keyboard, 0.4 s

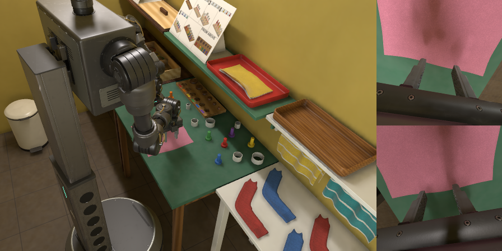R -38 1091 1151, 0 100 0, 88 0 48, 50. L -139 1091 1336, 0 100 -1, -88 -1 -48, 51. Base. Camera 1155, 3 66 75, 100 -5 0

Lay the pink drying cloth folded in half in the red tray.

R> a1 f34 s1 L> f34 s2
